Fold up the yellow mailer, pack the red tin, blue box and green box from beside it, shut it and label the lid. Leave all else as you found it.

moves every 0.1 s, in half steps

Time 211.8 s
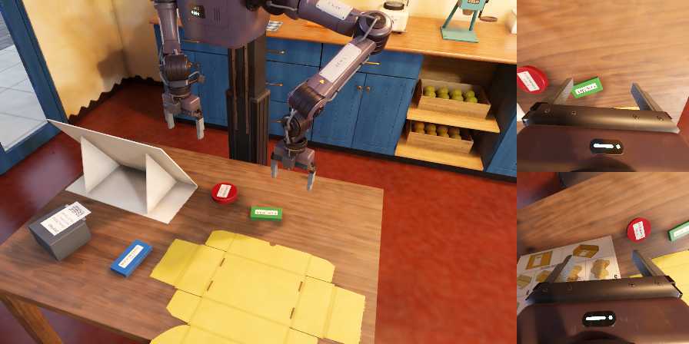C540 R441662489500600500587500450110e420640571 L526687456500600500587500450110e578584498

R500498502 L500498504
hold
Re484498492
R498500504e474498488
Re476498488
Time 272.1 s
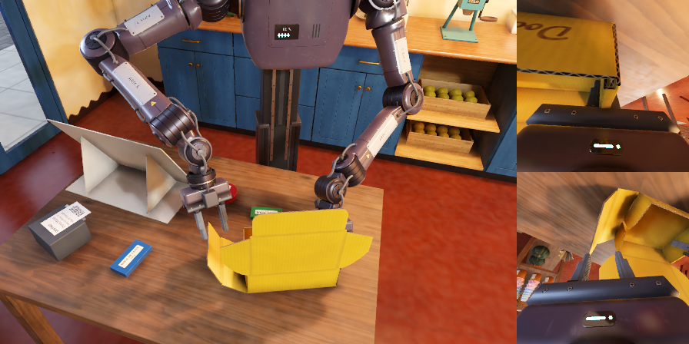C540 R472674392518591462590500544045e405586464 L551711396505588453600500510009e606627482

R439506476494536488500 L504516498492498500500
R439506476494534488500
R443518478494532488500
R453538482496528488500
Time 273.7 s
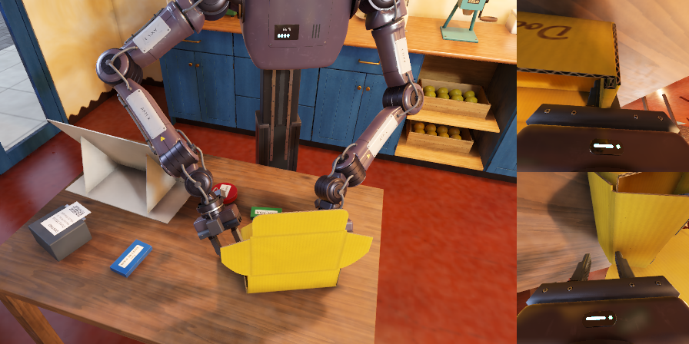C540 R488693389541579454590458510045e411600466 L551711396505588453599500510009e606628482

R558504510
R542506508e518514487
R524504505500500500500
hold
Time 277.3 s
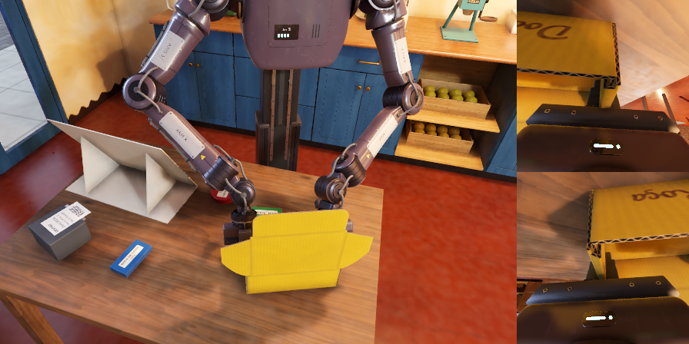C540 R493709390505586450600500510009e426612457 L551711396505588452599500510009e606627482

R508510502
R506518502500500500509
R506524502
R506528502
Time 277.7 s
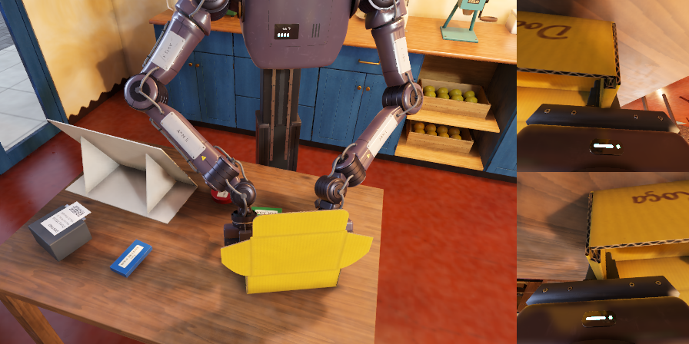C540 R493710390504587450600500509010e427612457 L551711396505588453599500510009e606627482

R506534502
R506538500
R506536500498500498509
hold
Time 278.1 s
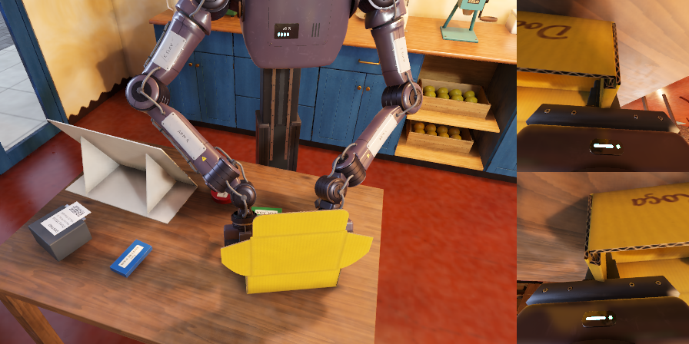C540 R493711390505587451600500509011e428613457 L551711396505588453599500510009e606627481

hold
hold
hold
R506534500496498500500
hold
hold
hold
hold
R506532498
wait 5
R506532498494500498490
R506530498
R506526498
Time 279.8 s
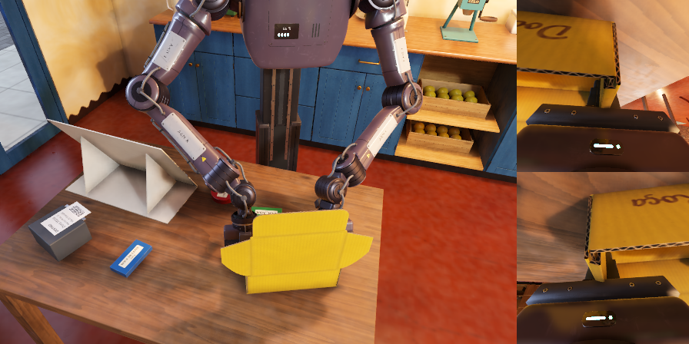C540 R493711390505588452600500509011e428613457 L551711396505588452599500510009e606628482

R506524498
R506522498
hold
R506524498
hold
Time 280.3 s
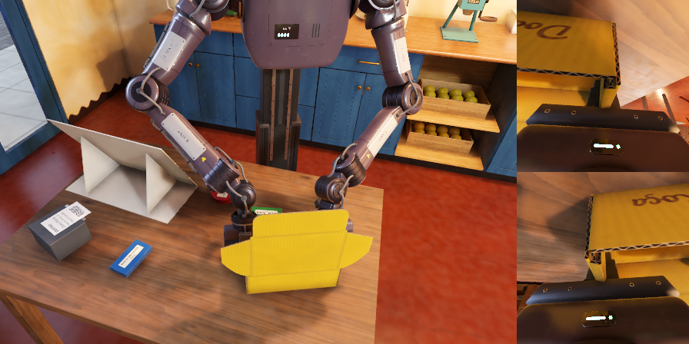C540 R493711390504588452600500509009e428613457 L551711396505588452599500510009e606628482

R506526498
hold
hold
R506526498494498498507
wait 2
R506528498
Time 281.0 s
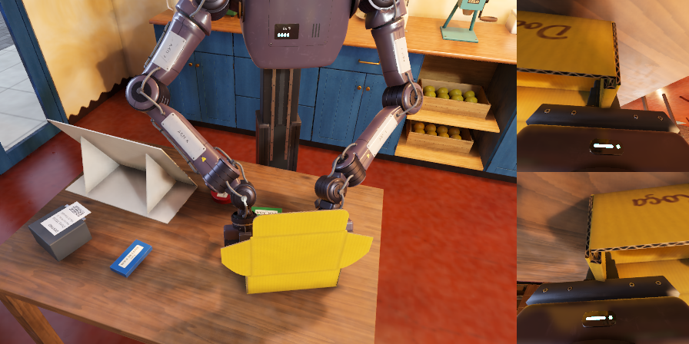C540 R493711390504588452600500509009e428613457 L551711396505588452599500510009e606627482

R506530498494500498500
R506532498494500498507
R506534498
R506536498
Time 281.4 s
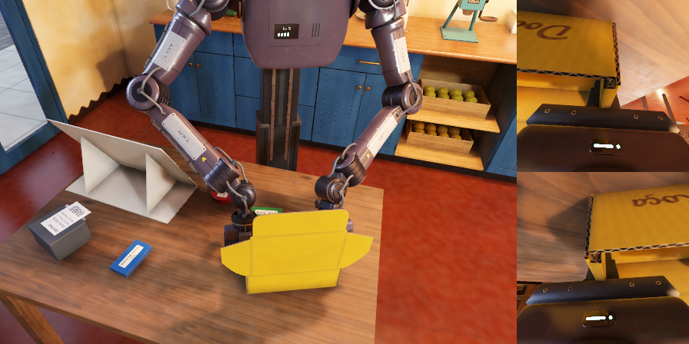C540 R493711390504588452600500509009e428613457 L551711396505588452599500510009e606627482

hold
hold
hold
R506522500494500498540 L502510502494500498539
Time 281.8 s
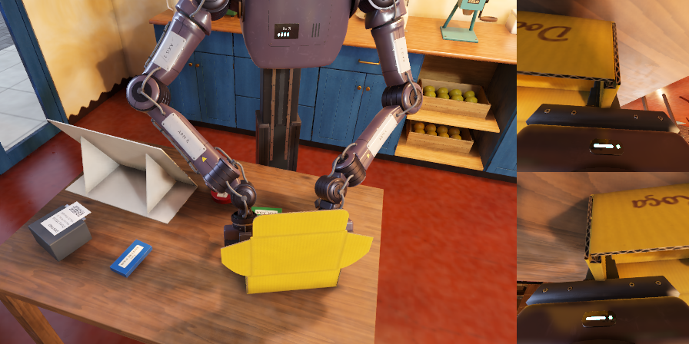C540 R493711390504588452600500509009e428613457 L551711396505588452599500510009e606627482

R506510500494500498540 L502502502
R506500500494500498540 L502496500
R506490500494500498540 L502490500
R504490500494500498540
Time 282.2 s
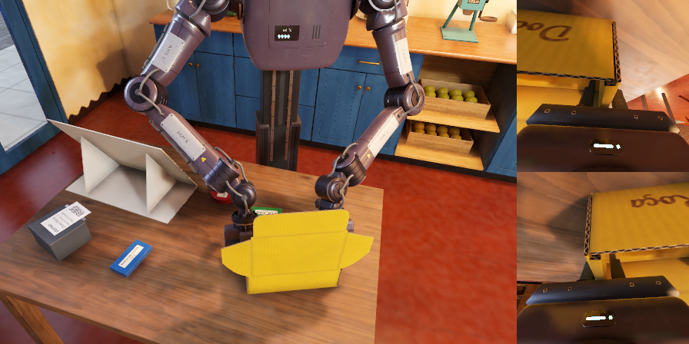C540 R493710390505587452600500510031e427613458 L551710396505587452599500511035e607628482

R502488504496500500540 L500490506
R499466520498500500529e482482503 L497468520
R495442534e466472509 L495444534
R496432542e462472513 L495434540
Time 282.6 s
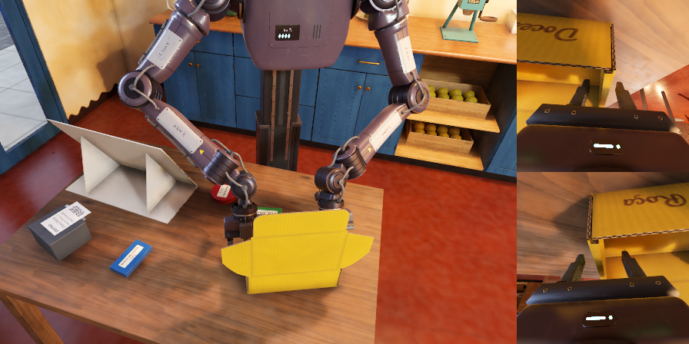C540 R493705392505587451600500510069e423609459 L551705398505587450599500510048e611626485

R496434542 L497434540
R492434540 L502434540
R481438539502502500500 L510436540504500500500
R453458530508508500500 L531444537510500502500
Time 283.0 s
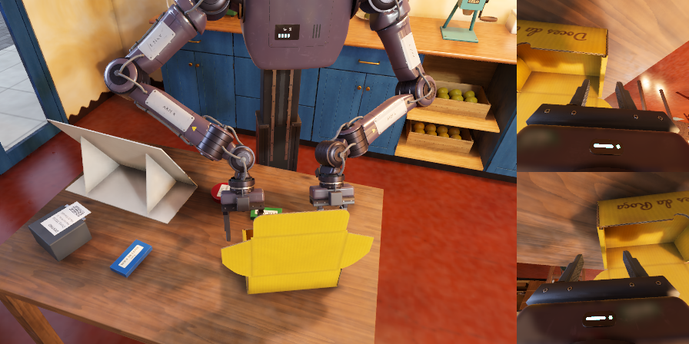C540 R491688402505587451600499509074e414603464 L551688408505587451599500510048e618625491

R423484521512516498500 L555454534516500503500
R410500513514518497500 L573466529518500501500e451534586
R410508509514518497500e472462511 L579476523520500501500e419538573
R408512505516518497500 L577482517520500501500
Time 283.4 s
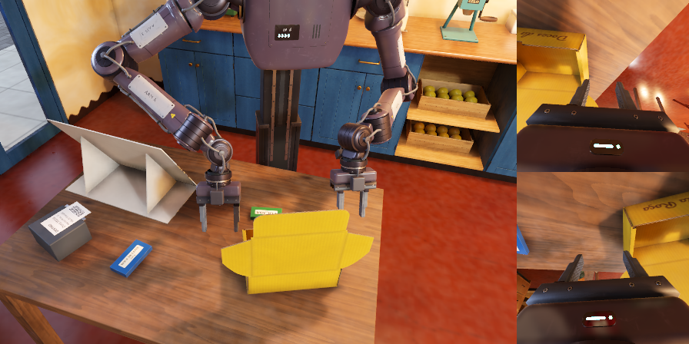C540 R473686406501591459600497496074e406595469 L565679414504593463600500510048e608632510

R404512506516520497500 L571486519518500501500
R402512508516520499500 L555488516514500501500
R400510508516520499500 L537492513510500502500
R400510510518520497500 L520496507506500500500
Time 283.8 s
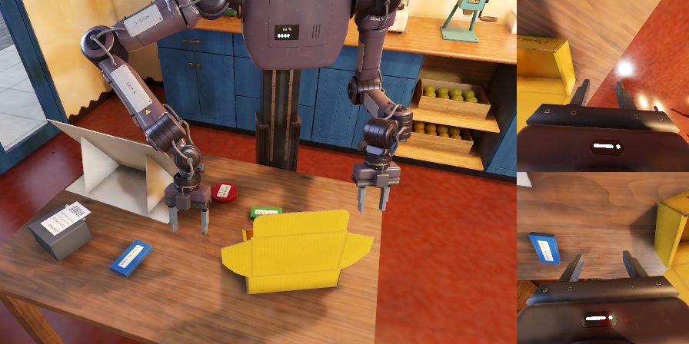C540 R451689407497596471598497481074e401587472 L578677417502596473600500510048e585636515

R402510510518520497500
R404510510516518497500 L502500500
R404510508516518497500
R410508507514518497500
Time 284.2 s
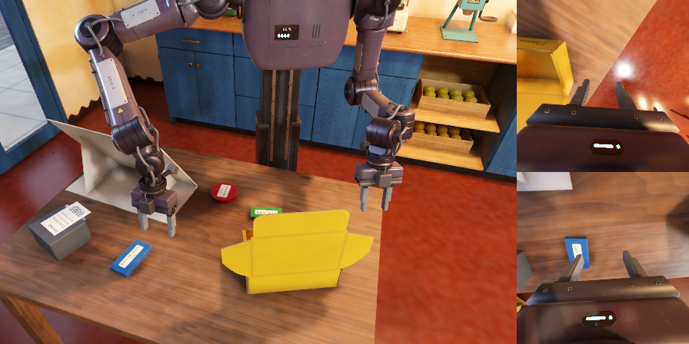C540 R429692409497599484594498467074e399581474 L579677417503597474600500510048e584636515

R424506507512516500500
R442504508510512500500
R462502505506508500500
R480500503504504500500
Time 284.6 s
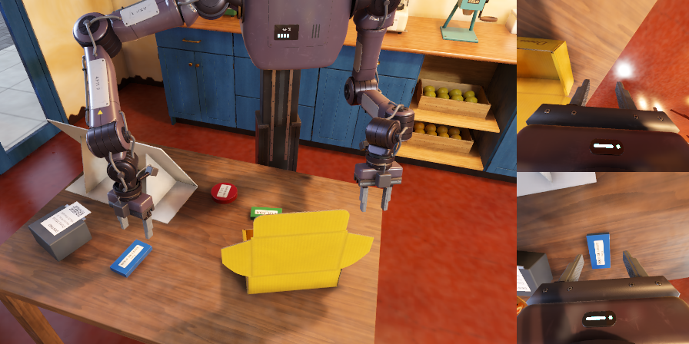C540 R416693410497600491591499458074e399580475 L579677417503596474600500510048e584636515

hold
hold
hold
R488532488500502502500
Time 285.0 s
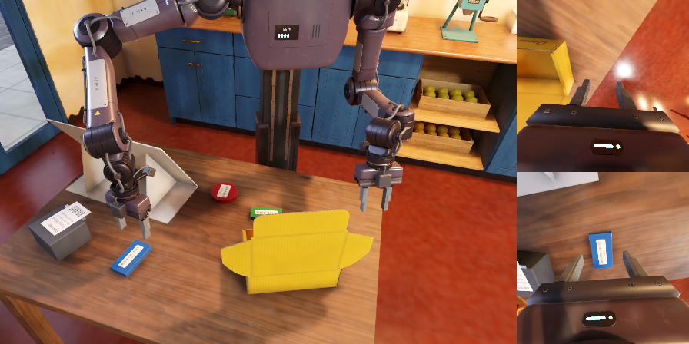C540 R415693410497600492590500457074e399581474 L579677417503597474600500510048e584636515

R477564475500504500500
R479572475
R485562483
R494546492498502502500e521530479
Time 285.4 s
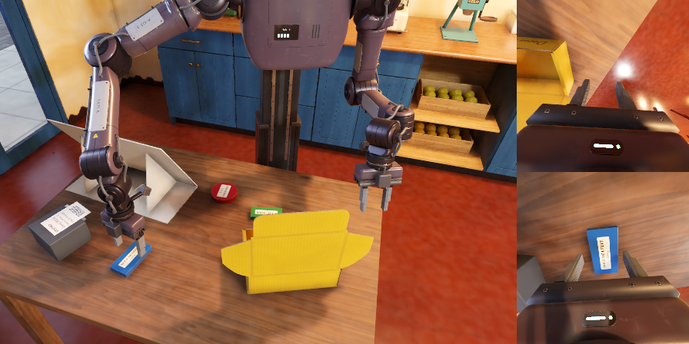C540 R410706405497600493590499455074e405592469 L579677417503597474600500510048e584636515

R500534498
R502522502
R500514502
R500508502
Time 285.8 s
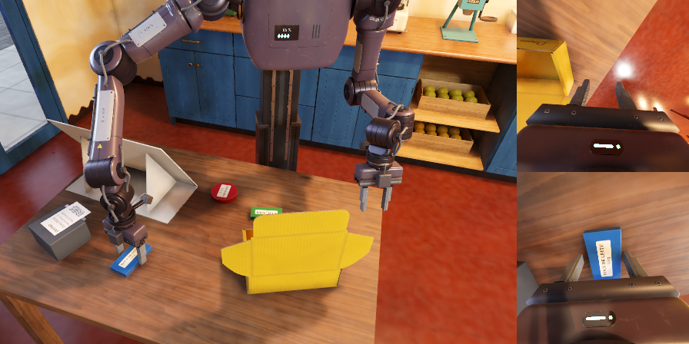C540 R410713404496600492589500455074e407596467 L579677417503596474600500510048e584636515

hold
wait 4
R502498502500500500496
hold
hold
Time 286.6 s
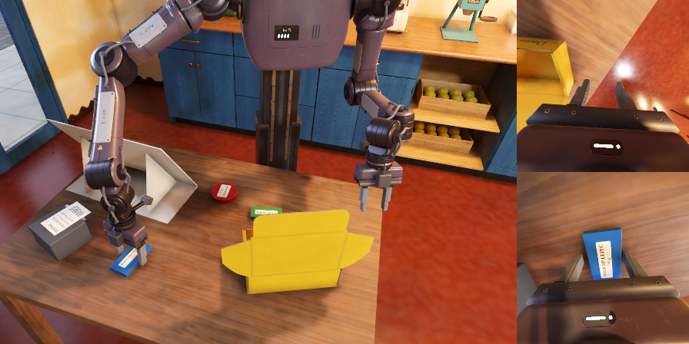C540 R410714404496600492589500455074e408596467 L579677417503597474600500510048e584636515

hold
hold
R502496502500500500496
hold
